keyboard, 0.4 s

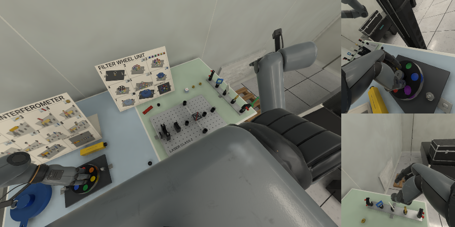R 414 353 481, -26 77 59, 92 1 39, 19, tips 17 22 123, 26 71 125, 6 44 75, -13 40 66. L -424 610 -3, -1 100 0, -100 -1 3, 35, tips 17 -21 124, 26 -72 125, 6 -72 125, -13 -40 66. Base. Head -28 60. Camera 671, 0 87 49, 100 0 0

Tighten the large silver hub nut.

L> d1 s1 e3 x14 thumb -1 -7 0 index -1 9 0 middle 0 7 0
